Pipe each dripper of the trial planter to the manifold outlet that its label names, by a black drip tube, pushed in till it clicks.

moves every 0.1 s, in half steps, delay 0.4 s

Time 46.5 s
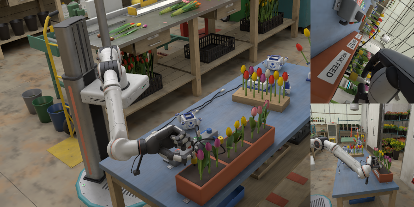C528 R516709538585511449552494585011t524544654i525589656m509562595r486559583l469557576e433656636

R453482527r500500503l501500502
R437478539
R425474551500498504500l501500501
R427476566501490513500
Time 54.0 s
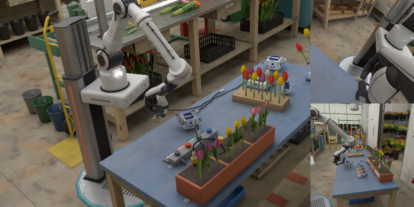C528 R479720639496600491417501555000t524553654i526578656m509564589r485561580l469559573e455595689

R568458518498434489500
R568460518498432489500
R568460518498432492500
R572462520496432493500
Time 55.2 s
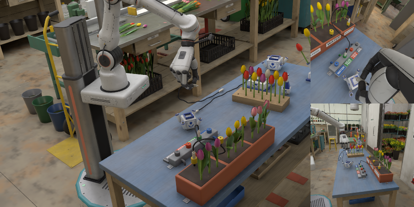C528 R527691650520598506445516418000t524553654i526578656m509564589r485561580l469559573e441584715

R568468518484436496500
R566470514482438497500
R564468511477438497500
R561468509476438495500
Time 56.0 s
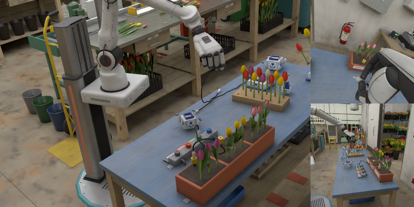C528 R559677658514599500541494409000t524553654i526578656m509564589r485561580l469559573e438583717

R535490468466450497500
R528494456463452496500
R520498442459458496500
R514502434457460497500t505527484
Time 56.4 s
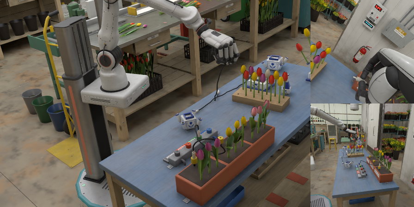C528 R571672658518597485576477440000t524553654i526578656m509564589r485561580l469559573e439584716

R507504433460464495500
R502508432463468496500
R498510429461472497500
R498514425455472498500
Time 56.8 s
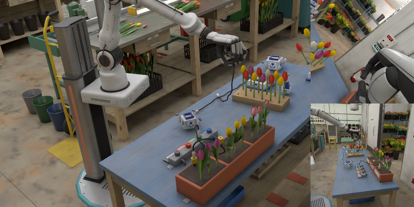C528 R579671649526590465592466480000t524553654i526578656m509564589r485561580l469559573e443585713

R496518421451470496500
R490524420451470496500
R489530421450474497500
R487534426449476495500
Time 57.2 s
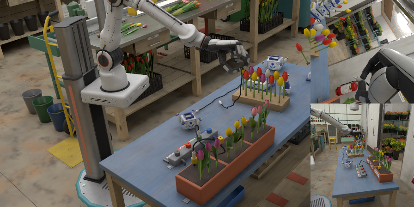C528 R581672634538576447592464515000t524553654i526578656m509564589r485561580l469559573e447587707

R484546428450476494500
R481556428449476493500
R484568437452480493500
R487582454462486494500
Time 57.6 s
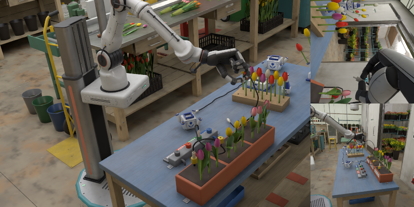C528 R581676616552553433585475547000t524553654i526578656m509564589r485561580l469559573e452591697

R489580474476492495500
R494564490
R497538499
R499516503
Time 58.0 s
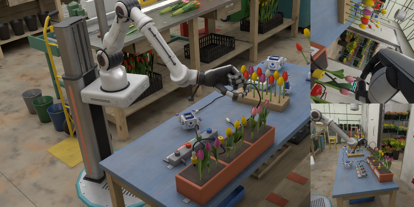C528 R578687601566524429574494567000t524553654i526578656m509564589r485561580l469559573e459601682

hold
R498498501
hold
R498504501501502497500
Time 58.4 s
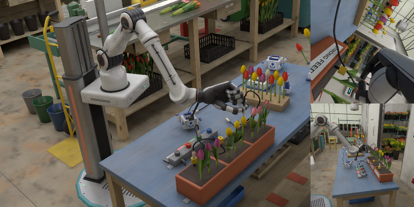C528 R577701597569515429571499570000t524553654i526578656m509564589r485561580l469559573e463611673

R500516500502502487500
R500524500504502486500
R499520498502502492500
R498512501
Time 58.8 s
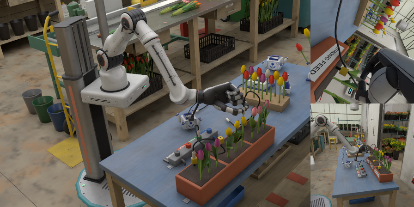C528 R577701597569515429572499570000t524553654i526578656m509564589r485561580l469559573e464611673

R498510501
R498508501
R498506501
R498504501
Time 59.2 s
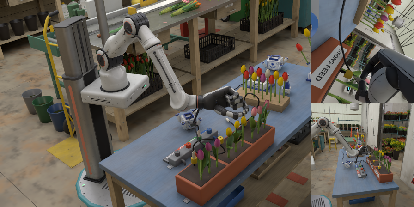C528 R577705597569512428572493568000t524553654i526578656m509564589r485561580l469559573e466615670

hold
hold
R497506499
R497512499
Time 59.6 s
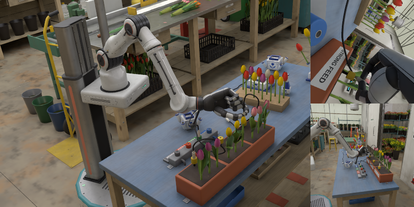C528 R577707597569512428572493569000t524553654i526578656m509564589r485561580l469559573e467617669

R495518499
R494520497
R493524495
R493528495
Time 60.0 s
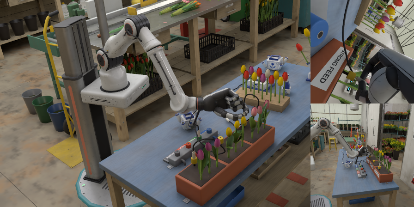C528 R577708597569512429572493569000t524553653i526578656m509564589r485561580l469559573e467617669

R493528495t505525485i506474482
R493526495
R493528495
hold
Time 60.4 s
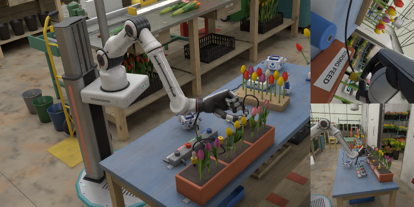C528 R577710597569511429572492569000t524554653i526578656m509564589r485561580l469559573e468618668

R494520497
R497514499
hold
R496514498
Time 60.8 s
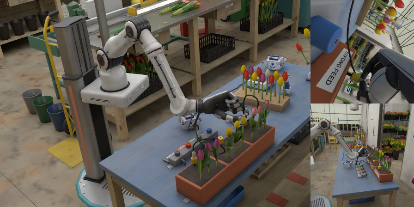C528 R577710597569511429572492569000t521554653i526579656m509564589r485561580l469559573e468620667

hold
hold
R497502499
R498494501
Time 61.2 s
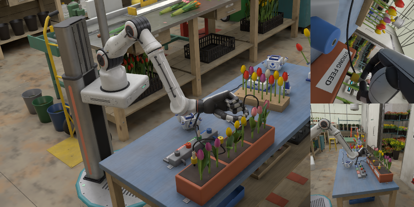C528 R577710597569512429572492569000t521554653i526578656m509564589r485561580l469559573e468619668

R498494501
hold
R497494499
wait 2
R498498501
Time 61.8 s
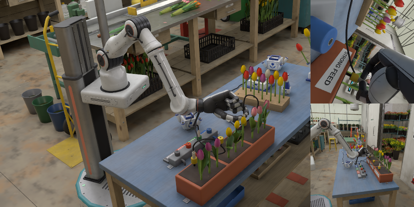C528 R577710597569512428573493568000t523553653i526578656m509564589r485561580l469559573e468618668

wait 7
Rt504523487i505476485
Rt502511495i502489494
Rt500499500i500499500r501500500l499500500
Ri500501500
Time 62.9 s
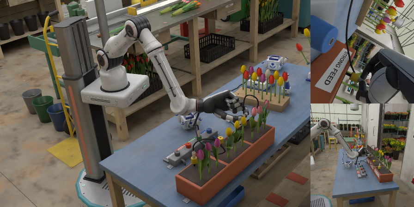C528 R577710597569512428572493569000t523553653i526578656m509564589r485561580l469559573e468618668

Rt501499500i500501500
Rt501499499i500502499
Rt500497499i499503499r499500500l501500500
Rt501491501i499510500m500499507r499499502l501500502
Rt501492501m500497510r500497509l502496505
Rt501497501i499505500m500498511r500498506l502497508
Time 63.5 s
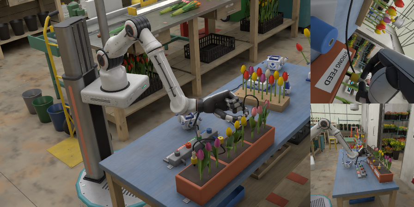C528 R577710597569512428572493568000t523551654i526580657m509564589r486561580l468559572e468618668

Rm499500508l501499504
Rm499501505r500500503l500500502
Rl500500502
R490496511i500499500m500501502r500500503
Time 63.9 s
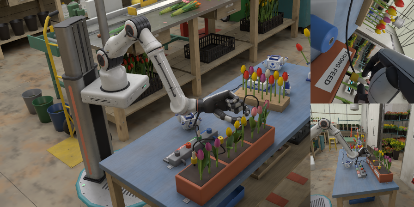C528 R577710597569512428572493568012t524543654i525590656m509561598r486558586l469557577e468618668

R480494521r500500503l501500502
R468478528501496502500r500500503l501500502
R460458530502492503500m500500501l501500502
R463452528511488507500r500499502l500500502
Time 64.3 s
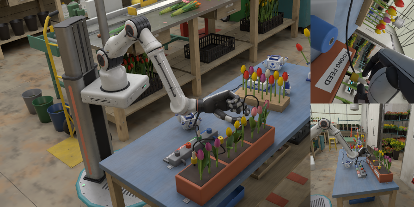C528 R577710597569512428572493568011t524544654i525590656m509561604r486558589l469556581e468618668

R475462524521486513500
R483476519530486515500l500499501
R489486520535490517500
R493494520536494518500
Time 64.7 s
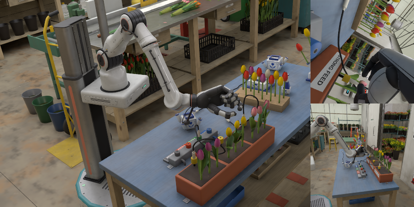C528 R570704603571514432570493571011t524544654i525590656m509562605r486558592l470556583e463612671

R495496524534496519500
R497498523533498518500
R497500523533500518500
R497502523533502520500
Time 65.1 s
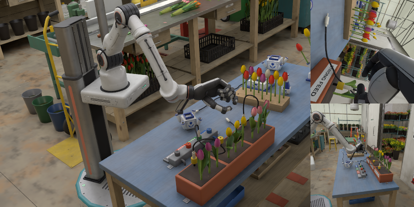C528 R567702608574537443565483574011t524544654i525590656m509562605r486557594l469555585e457605675

R498502524531504521500
R498504524530506520500
R498504524530506520500
R499506526528506521500
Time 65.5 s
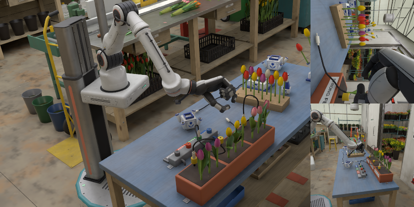C528 R566703614568560456567474569011t524544654i525590656m509562605r486557594l469555585e455602678

R497508527528508521500
R499508526527510522500
R499508526527510522500
R499508526526512520500
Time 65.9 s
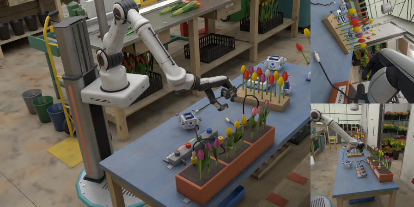C528 R566706620555577470575470560011t524544654i525590656m509562605r486557594l469555585e455601680

R496510525524512521500
R497512527522512522500
R498516529523514524500
R498520529523516524500
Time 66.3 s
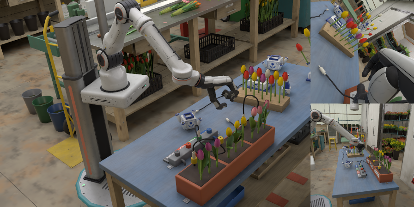C528 R565709626540590483583472548011t524544654i525590656m509562605r486557594l469555585e457601681

R500524528521516525500
R499538531521518525500
R499552531521520525500
R497572527518516522500
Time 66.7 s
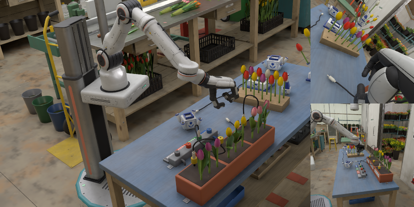C528 R564713632523597497592479534011t524544654i525590656m509562605r486557594l469555585e459602682

R497586518511512515500
R496578509504506507500
R498556504
R500528500
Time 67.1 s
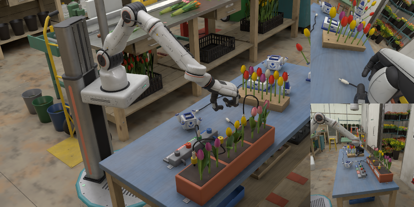C528 R563723639505599511598493519011t524544654i525590656m509562605r486557594l469555585e464605681

R498510501498500497500
hold
R498496501
hold
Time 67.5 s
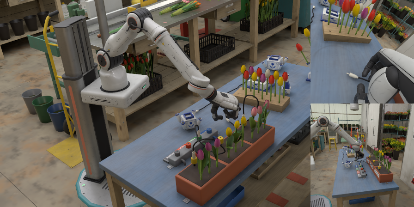C528 R563738641500599515599498515011t524544654i525590656m509562605r486557594l469555585e470612677

hold
R515512521500488500500
R528524539502478499500
R526532536500484500500
R513526518
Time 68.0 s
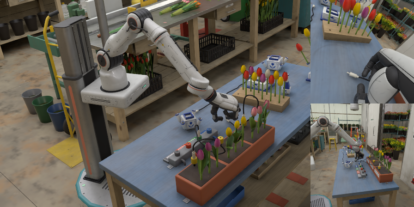C528 R563739641502599514599496515011t524544654i525590656m509562605r486557594l469555585e470613677

R502520508
R499516503
R498508501
hold
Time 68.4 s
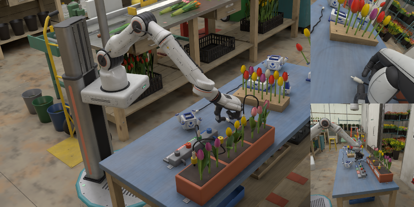C528 R567743647500599514597496525011t524544654i525590656m509562605r486557594l469555585e475617677

hold
Rt500504500i501495500
R498498501
Rt500504501i500495500
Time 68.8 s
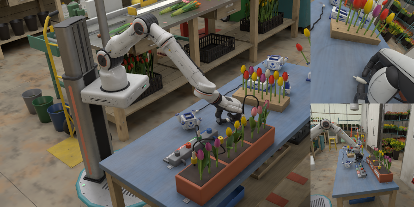C528 R568747648500599514597496525011t524544654i525590656m509562605r486557594l469555585e476619677

R498500501i500495500
Rt500502500i500495500
Rt500503500i501495500
Rt500503500i501495500
Rt500499500i500499499
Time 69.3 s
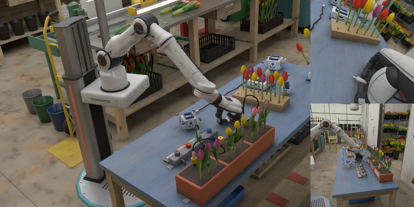C528 R568747648500599514597496525005t524548654i525585657m509562605r486557594l469555585e476619677

Rt501509496i502490494m500500498r500500498l501501498
R498498501t503520490i504481488m500499495r500500496l501501496
R498490501t504527485i505475483r500500496
R498480501i505477485m500500495r500500496l501501496
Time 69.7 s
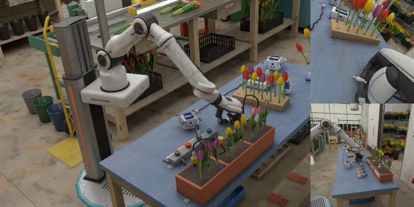C528 R568747648500599514597496525000t525550654i526580657m509562605r486557594l469555585e476619677

R499468498t504527486i505475484m500500495r500500496l501501496
R499462498t504526486m500500496r500501496
R500472500i505475484m500500496r500501496l500501497
R498490501m500500496r500501496l500501497
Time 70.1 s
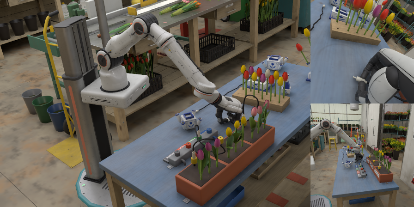C528 R568746648500599514597496525000t525552653i526578655m509561601r486557590l470556581e476619677

Rm500500496r499501496l500501497
Rm500501497r499501497l500501497
R498494501
R498478501m500502498r500502498l500501498
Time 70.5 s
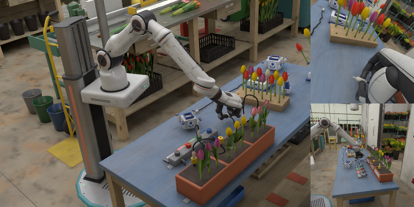C528 R568740648501599514597496525000t524552653i527578656m509561595r486558585l470557577e474615678

R495458499
R485428495500494496500
R471408494498486492500
R446408487494476485500
